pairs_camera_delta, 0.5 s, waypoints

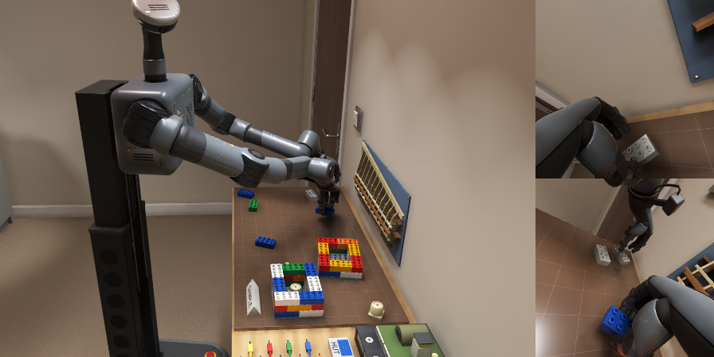R 211 111 1665, -2 92 39, 47 -34 81, 28, tips 17 23 123, 25 67 125, 6 68 125, -13 40 61. L 252 16 1877, 0 92 39, -82 22 -53, 42, tips 16 -17 123, 26 -76 125, 6 -76 125, -13 -40 66. Base. Camera 825, 2 -92 -40

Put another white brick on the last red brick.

R: position x=+49 y=+15 z=-121 rotation rx=+0.1 ry=-7.7 rz=-2.7 grip=-14 thumb thumb_x=+1 thumb_y=+8 thumb_z=-2 index index_x=+0 index_y=-4 index_z=-1 middle middle_x=+0 middle_y=-4 middle_z=-1 ring ring_x=+0 ring_y=+1 ring_z=-2 | L: position x=+0 y=+1 z=+0 grip=-1 thumb thumb_x=+0 thumb_y=+1 thumb_z=+0 index index_x=+0 index_y=+1 index_z=-1 middle middle_x=+0 middle_y=-1 middle_z=+1 ring ring_x=+0 ring_y=+0 ring_z=-1 | base forward=+0 left=+0 turn_left=+0.0
